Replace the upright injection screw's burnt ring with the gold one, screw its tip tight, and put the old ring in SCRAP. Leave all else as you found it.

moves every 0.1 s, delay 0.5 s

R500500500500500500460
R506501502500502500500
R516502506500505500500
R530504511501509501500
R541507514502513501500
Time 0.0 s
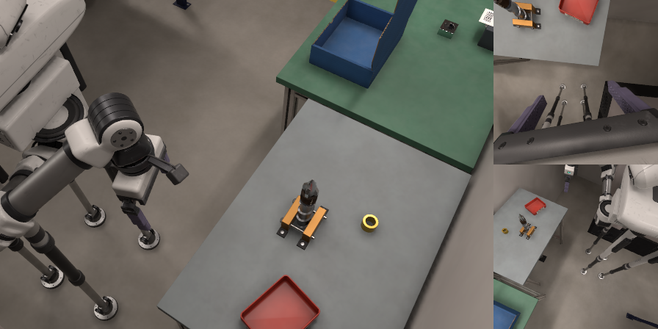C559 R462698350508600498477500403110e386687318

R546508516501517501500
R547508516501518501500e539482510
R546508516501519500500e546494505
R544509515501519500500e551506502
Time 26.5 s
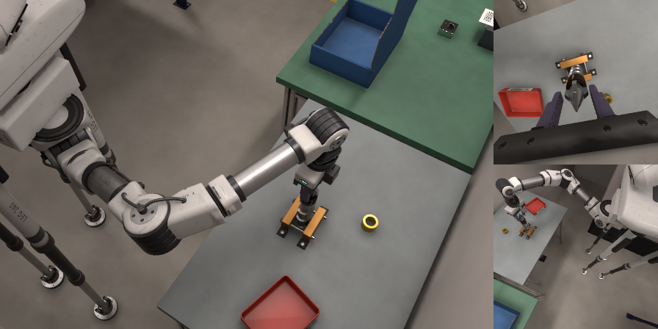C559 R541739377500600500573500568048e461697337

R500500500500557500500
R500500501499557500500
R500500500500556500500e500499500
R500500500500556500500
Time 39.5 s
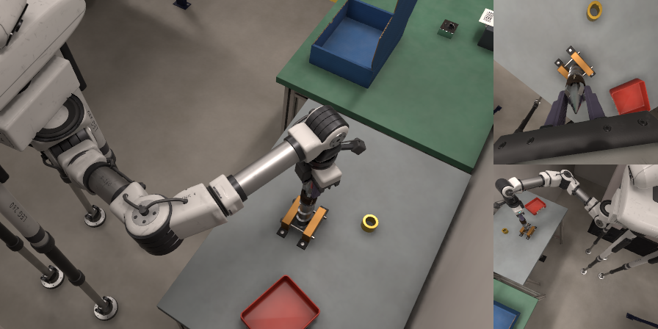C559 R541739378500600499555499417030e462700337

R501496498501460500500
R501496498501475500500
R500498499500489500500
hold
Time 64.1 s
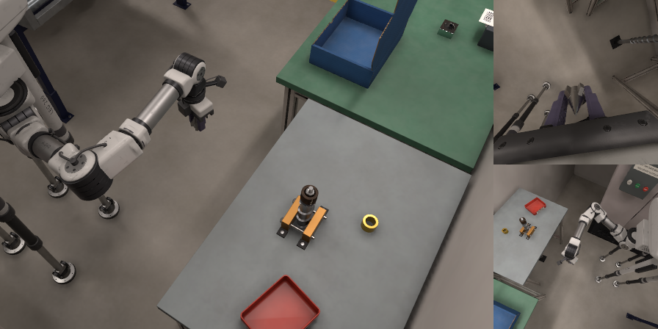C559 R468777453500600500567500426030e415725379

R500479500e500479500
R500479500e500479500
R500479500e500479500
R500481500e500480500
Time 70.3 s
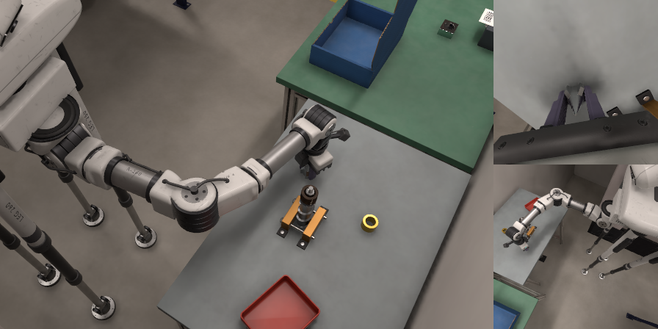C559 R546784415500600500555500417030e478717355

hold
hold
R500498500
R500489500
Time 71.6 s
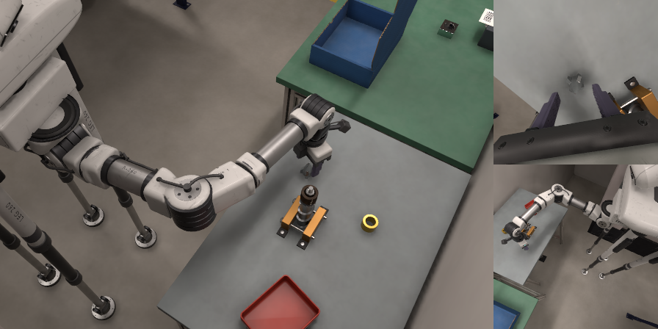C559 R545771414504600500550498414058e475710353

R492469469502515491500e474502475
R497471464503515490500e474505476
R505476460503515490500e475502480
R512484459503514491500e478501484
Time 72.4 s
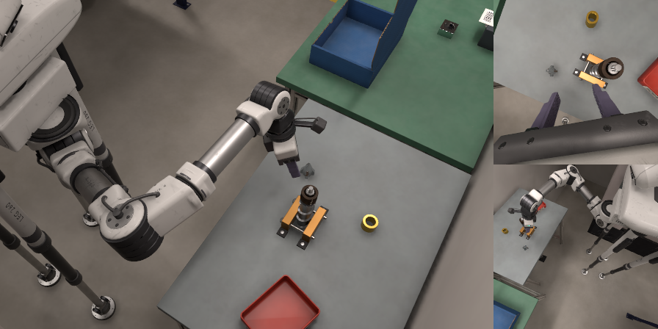C559 R532740394531595496506494400058e451695331

R506520499
R503516500
R502508500
R500503500
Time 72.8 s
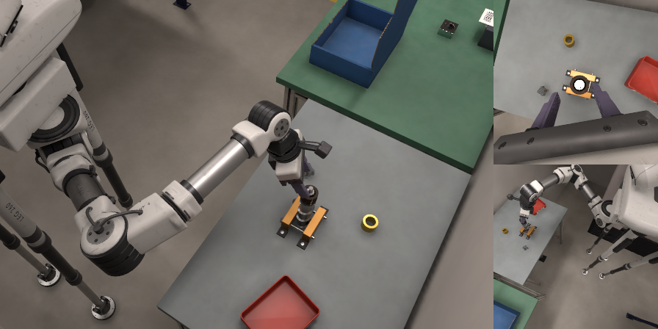C559 R539738379540591494488499401058e445698326

R500500500
hold
R500500500500501500460
R500500500500501500460
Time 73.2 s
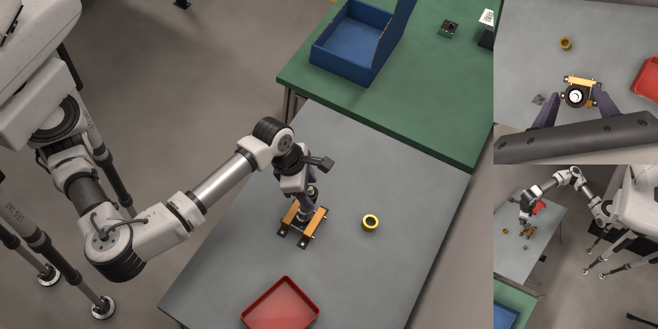C559 R542746377543590494486500401058e446702325

R500500500500500500460
R500500500500500500460
R500500500500500500490
R500500500500500500490
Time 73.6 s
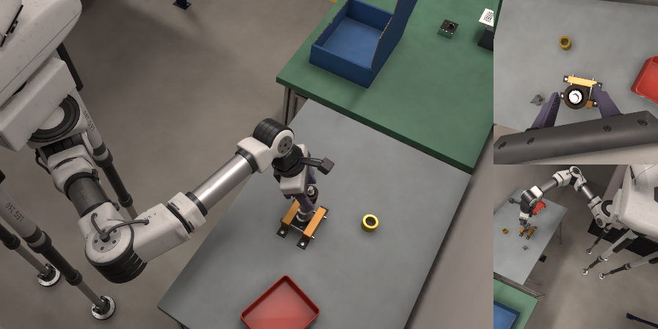C559 R542747377543590494486500401058e446702325

R500498500500500500490
R500490500
R500481500
R500475500
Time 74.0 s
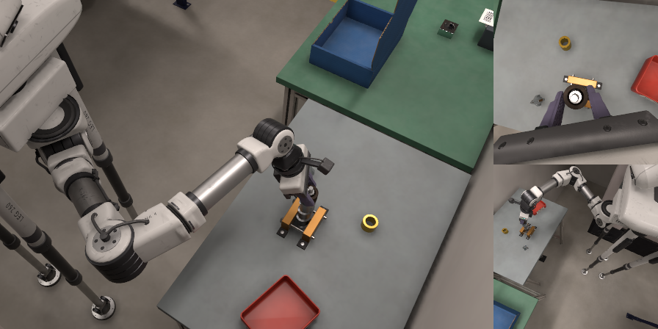C559 R542747377543590494485500401040e446702325

R500473500
R499476498
R498483494
R495495482500503500500
R491507471500505500500
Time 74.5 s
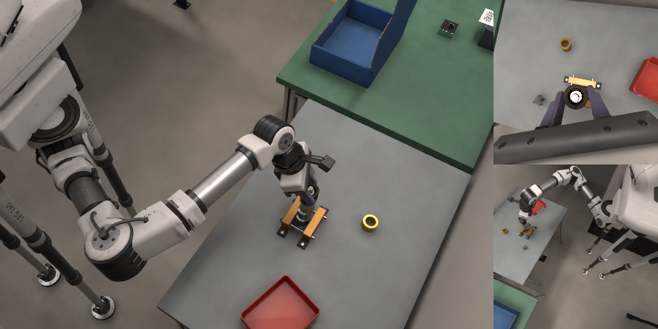C559 R542741377542590494485500401039e446699326

R488516462500506500500
R487521458500507500500
R487525456500509500500
R487526456499510500500
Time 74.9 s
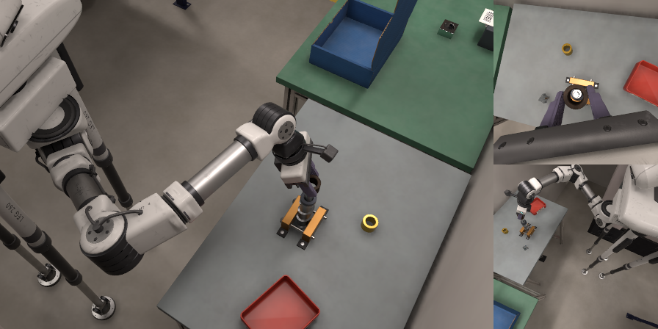C559 R542733376543590494485500401039e445696326

R487527457499510500500
R487527458500509499500
R487528458500509499500
R487529459499510499500
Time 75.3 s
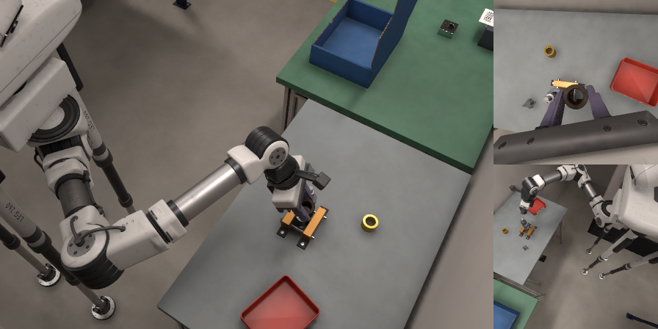C559 R537740359542590489475500403039e433701319

R488530460499510499500
R488531461499509499500
R489529464499507499500
R491527471500506499500
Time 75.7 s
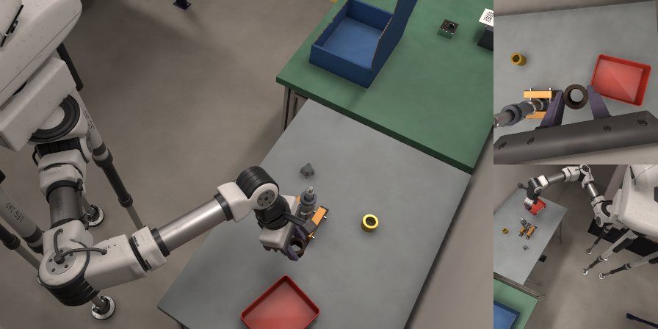C559 R531752340541590483461500408039e423707313

R494523480500504499500
R496520488500503500500
R498518495
R499517499
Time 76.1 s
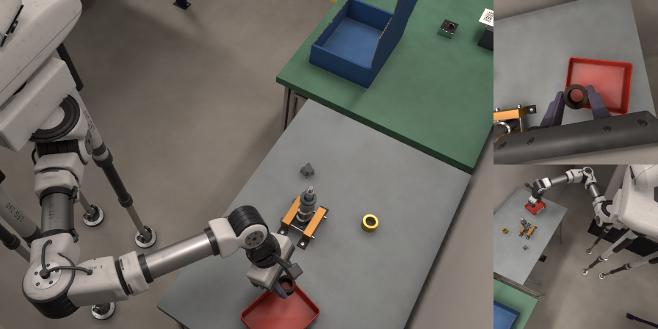C559 R526765323539589477449500414039e415713311

R500515500
R500512500
R500507501
R500505501
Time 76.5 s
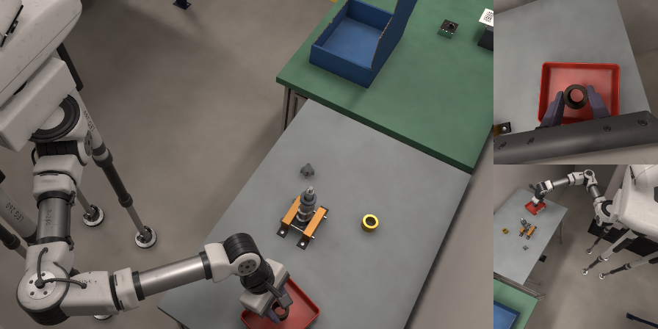C559 R524775315538589475444500417039e413718310

R500505501500500500500
hold
hold
R500500500500500500500
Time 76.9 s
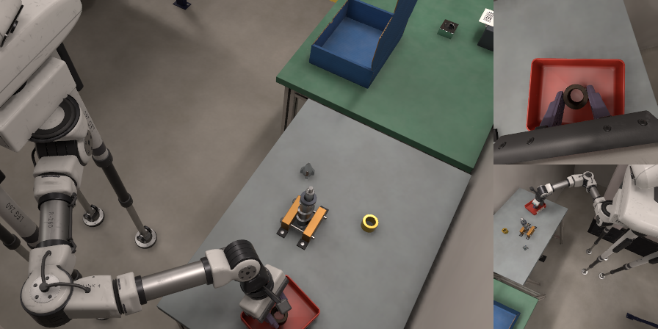C559 R524780315538589474444500417039e413720309

hold
hold
hold
R501501500500500500514
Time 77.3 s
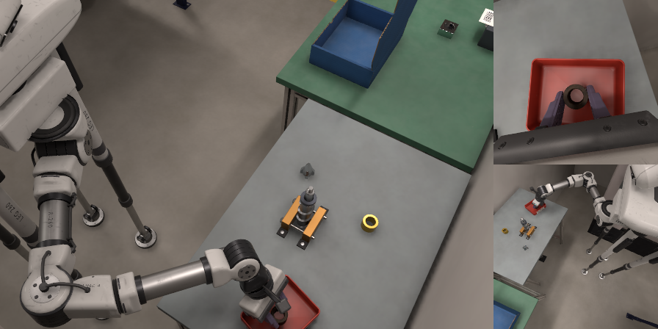C559 R524780315539589474444500417039e413720309

hold
R500501500
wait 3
R500499500
R500493500
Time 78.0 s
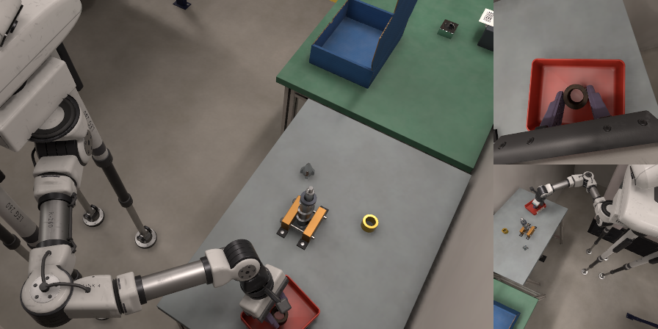C559 R524780315538589474444500417039e413720310

R500485501
R501473503501498501500
R503465505501495501500
R512462512501490502500
R522465521501487503500
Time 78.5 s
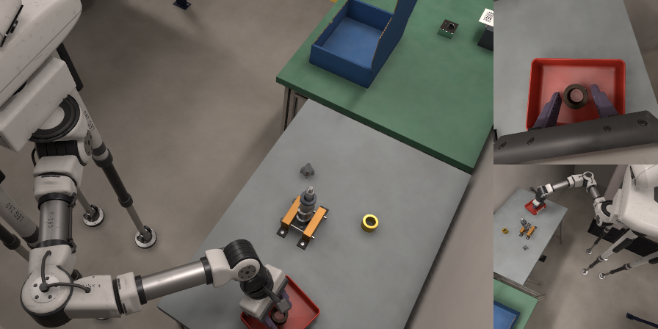C559 R524780315538589474444500417053e413720309

R530472529501484503500
R534480534501482502500
R536487536501482501500
R537492536501482501500
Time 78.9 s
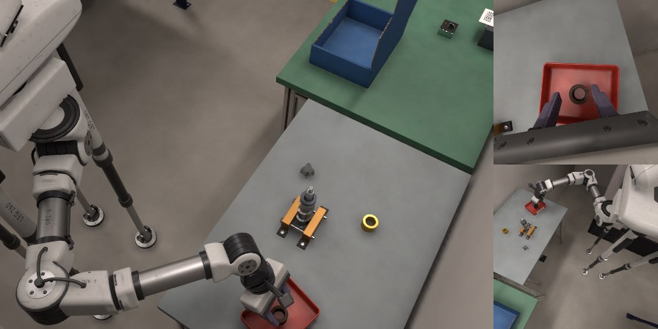C559 R525768317539589477449500414053e414713310

R536497535501482500500
R535499534501482500500
R535501534501482499500
R535503535501481498500
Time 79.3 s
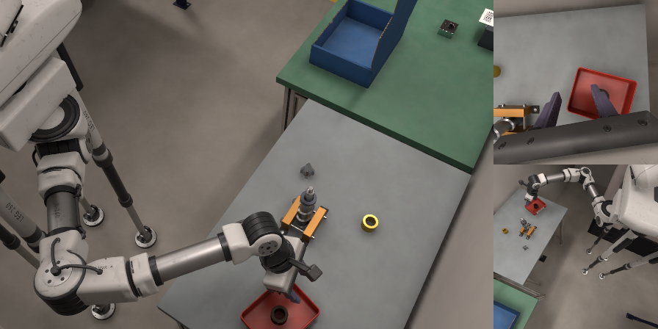C559 R538757330540591488471500404053e429710315

R536506535500482498500
R537508535500482498500
R537510536501483497500
R536513535501484496500
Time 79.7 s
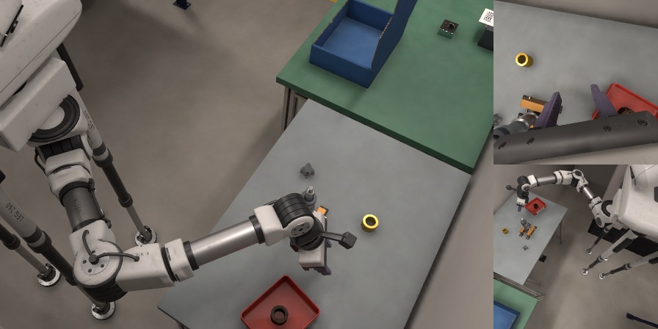C559 R551756343540591498494501400053e440711319

R531515530501486496500
R525516524500489497500
R517515515500493498500
R511514509500495498500
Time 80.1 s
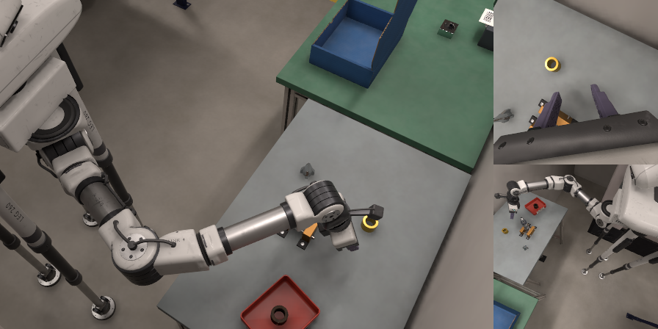C559 R567758358541591510521501402053e455715329

R505509504
hold
hold
hold
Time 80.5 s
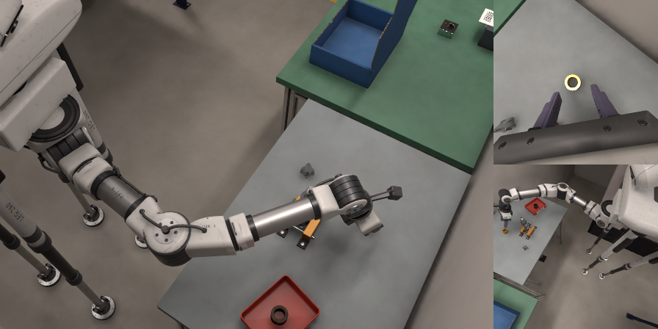C559 R581764372542589520542500409053e469722341

R501507501500500500509
R502514502
R502520503
R502521503
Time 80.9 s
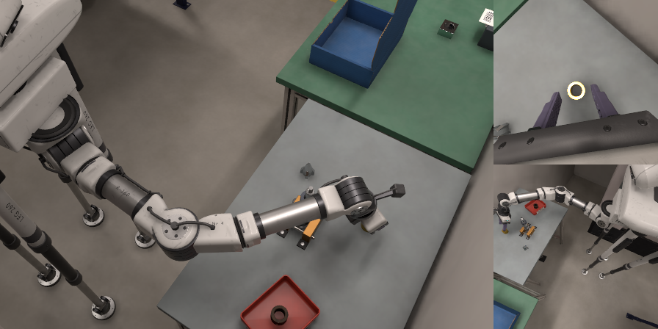C559 R583768374542588521545500411053e469724342

R503520502
R503518502
R502515501
R501511500
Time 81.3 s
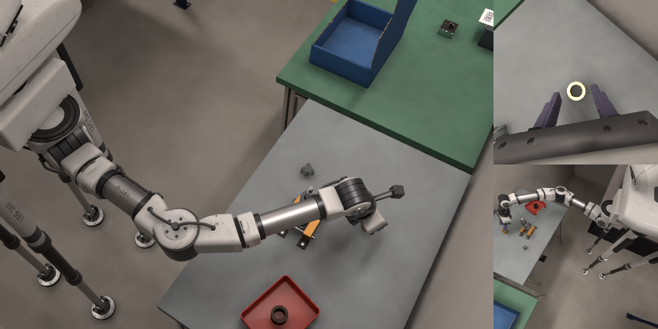C559 R583771374542588521545500411060e470726343

R501506500
hold
hold
hold
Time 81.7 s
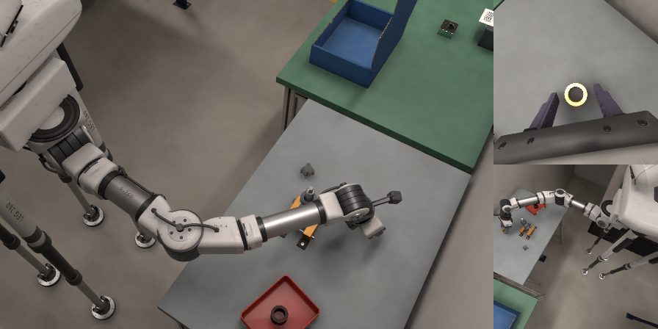C559 R584779375542588521545500411062e471729344

R500500500500500500460
R500500500500500500460
R500500500500500500460
R500500500500500500460
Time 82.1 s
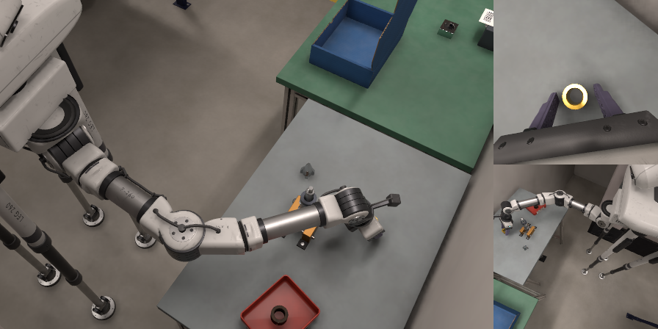C559 R585782375542588521545500411062e471731344

R500500500500500500460
R500500500500500500490
R500494500500500500490
R500485500500501500490
R496472500500504500500
R490461500500507501500
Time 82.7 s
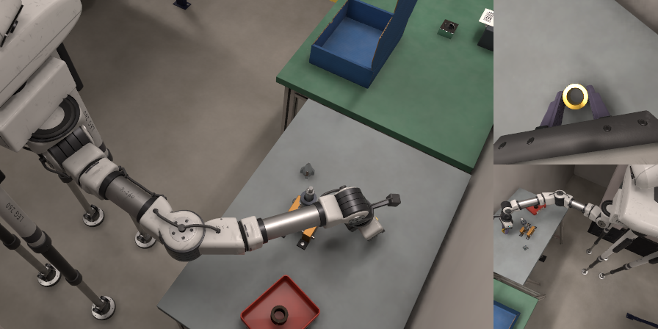C559 R585782375542588521545500411039e471731344

R482454499500511501500
R476454501500513501500
R470457501499515501500
R467459502499515501500
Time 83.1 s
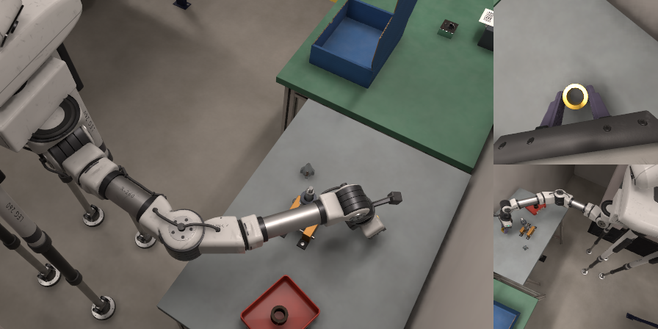C559 R585778375543588521544500410039e471729344

R464461502500516501500e479474485
R462463502500516501500
R461466502500515500500
R461469502500514499500
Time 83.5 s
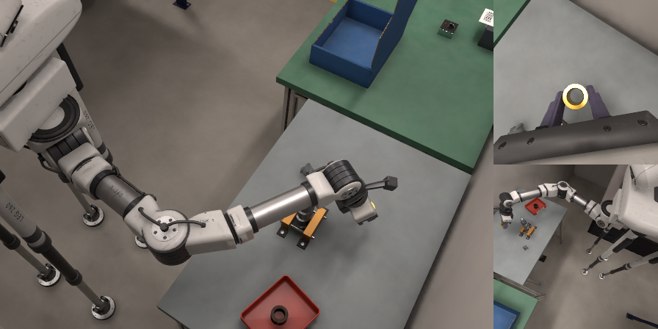C559 R576759375545588513528500404039e466718338

R463474502500513499500
R467480502500510500500
R474488502500507500500
R481497502501505500500
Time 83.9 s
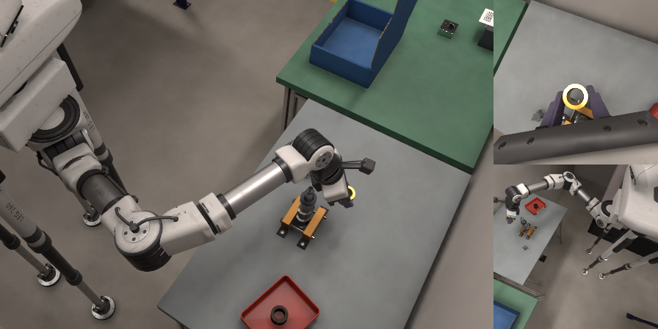C559 R561743376546589502505500400039e456706331

R489501501
R496501500500501500500
hold
hold
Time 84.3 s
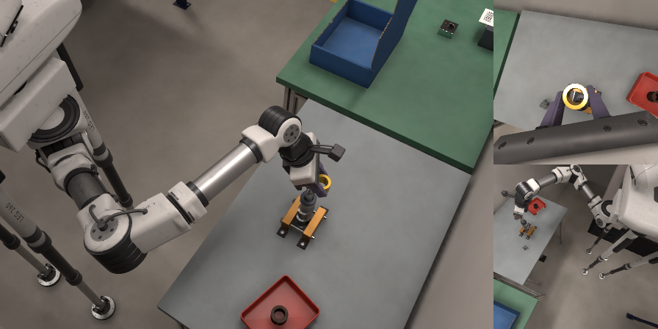C559 R546734377547588494489499401039e447697327

hold
R500507500
R500514500
R500516500
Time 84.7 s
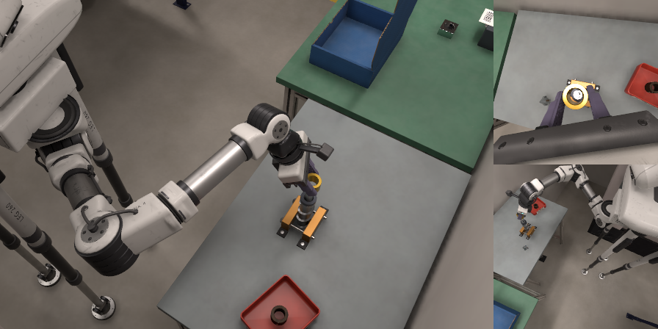C559 R542734377547588493485500401039e443695326

R500514500
R500512500
R500511500
R500512500
R499512500
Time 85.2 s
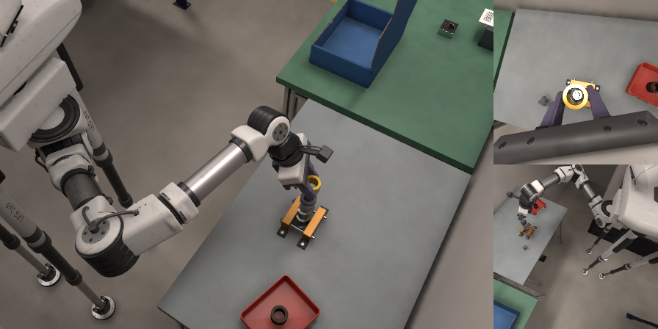C559 R542737377547588493485500401039e443696325

R499511501
R500508500
R500505500
hold
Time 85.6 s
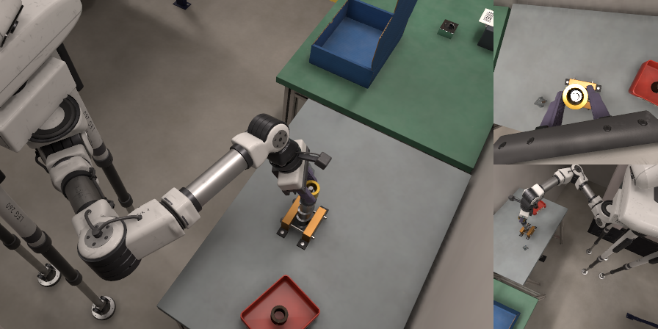C559 R542742377547588493485500401039e444699325

hold
R500501500500500500517
hold
hold
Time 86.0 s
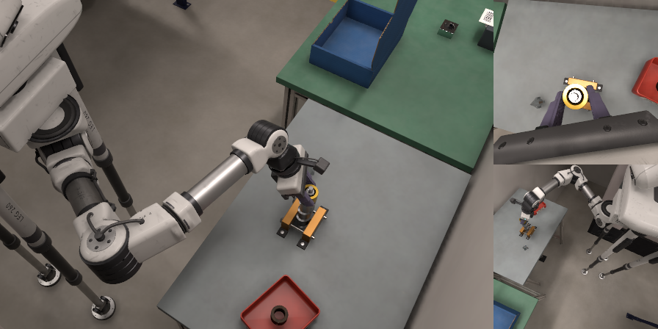C559 R542747377547588493485500401039e444701324

hold
hold
hold
R500494500
R500484500
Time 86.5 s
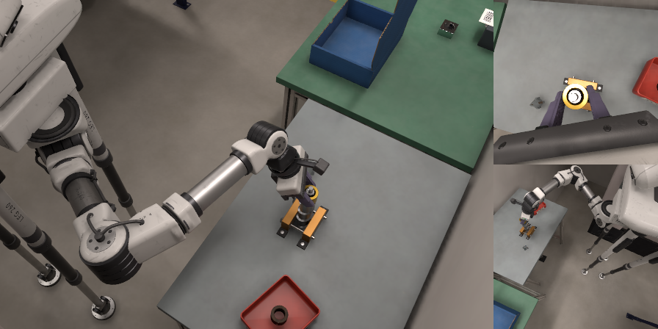C559 R542748377547588493485500401043e444701324

R500474502499498502500
R500466505498495504500
R502469514497492506500
R505479527497490508500
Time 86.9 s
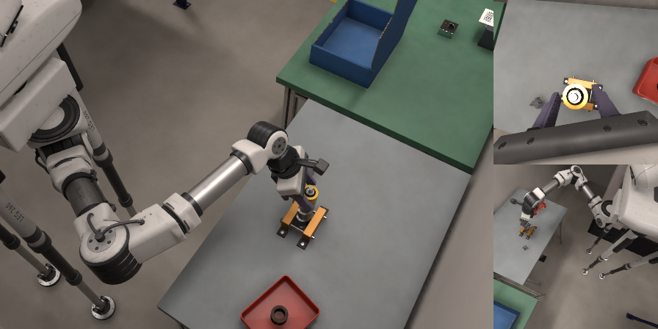C559 R542748377547588493485500401056e444701324

R506493536497488510500
R506505540496486511500
R506515538496486511500
R505521536497485511500
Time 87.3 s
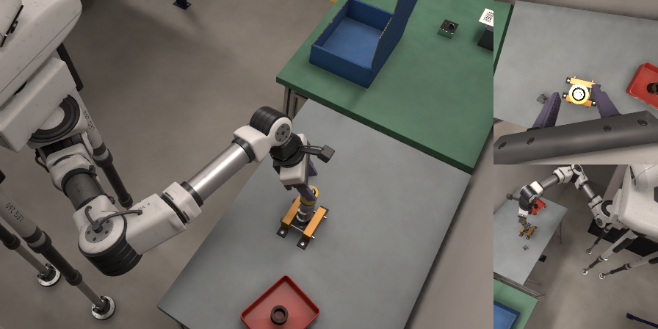C559 R542735380543590494492497400056e446694328

R504526532498485511500
R503530529499485510500
R503533526499485510500
R502537523499484510500
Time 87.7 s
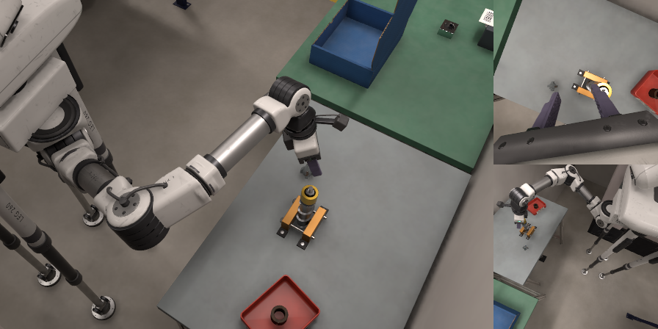C559 R544734394531595495509492401056e456692336

R501539518500485510500
R501538513501488509500
R500532508501491506500
R500524504501493504500
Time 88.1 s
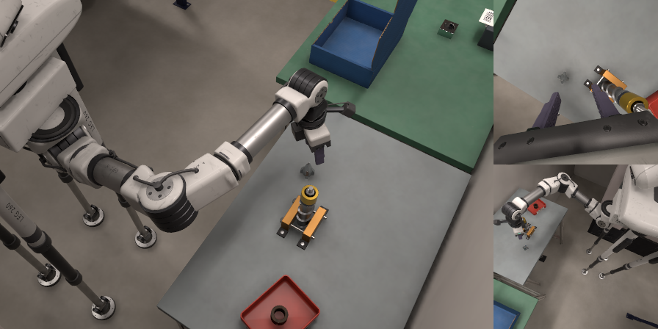C559 R546748409515599498535493406056e470699349

R499515501500496502500
R500507500500498501500
hold
hold
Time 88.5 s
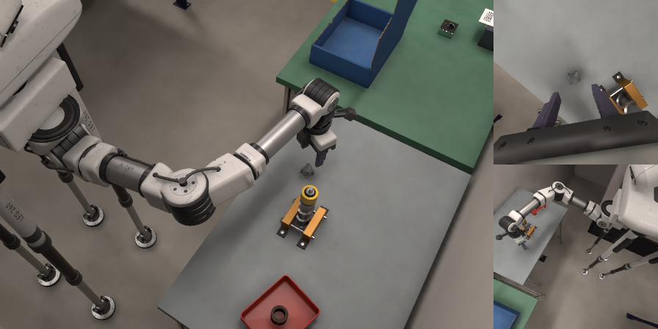C559 R546763415502600500552499415056e476708355

hold
R500507500500501500497
R500516500500500500497
R500522500500500500500
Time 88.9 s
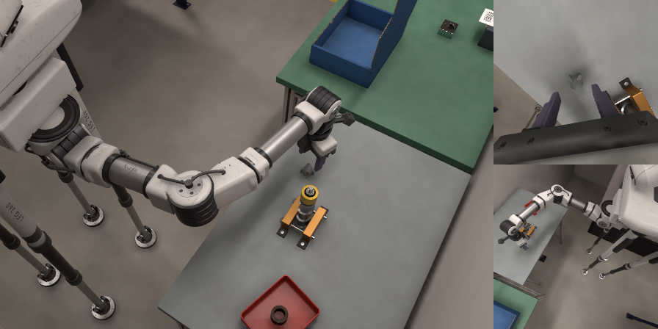C559 R546767415500600500556500417056e477711356

R500524500
R500523500
R500521500
R500516500
R500512500
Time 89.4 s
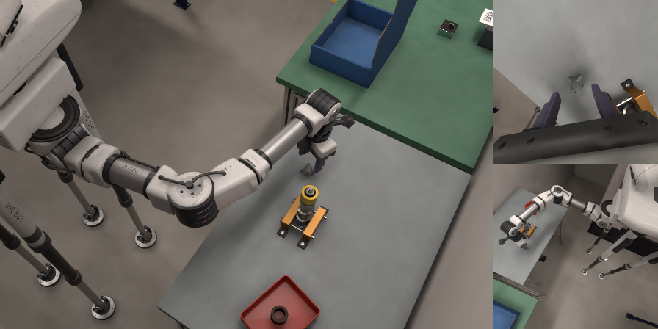C559 R546772415500600500556500417053e478714356

R499507500
hold
R500500500
hold
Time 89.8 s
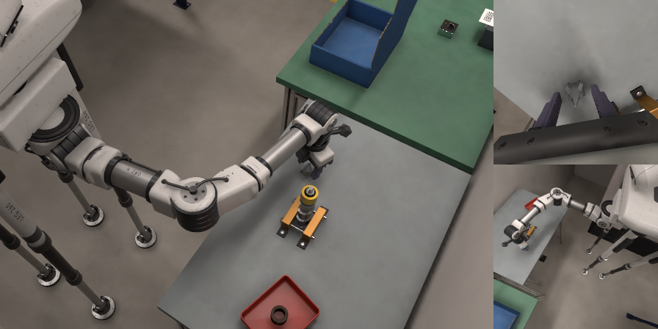C559 R546781415500600500555500417053e478718355

R500500500500500500460
R500500500500500500460
R500499500500500500460
hold
